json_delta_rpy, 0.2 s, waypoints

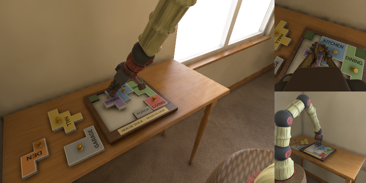R 692 -110 66, 60 6 -80, 8 -100 -1, 15. Camera 216 297 526, 50 -62 -61, -79 -62 -2

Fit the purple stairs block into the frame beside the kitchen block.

{"arm": {"position": {"x": -0.2, "y": -0.6, "z": -11.8}, "rotation": {"roll": 0.1, "pitch": 0.1, "yaw": -0.7}, "grip": 0.00}}
